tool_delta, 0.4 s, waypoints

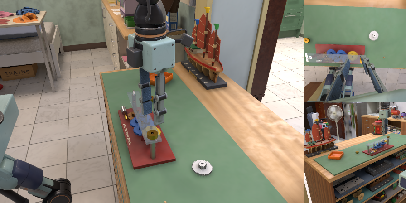R -7 326 504, 0 100 0, 53 0 -85, 42. Base. Camera 465, -1 51 86, 100 2 0

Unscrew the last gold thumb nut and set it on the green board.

R484527501500500584500 B500500500
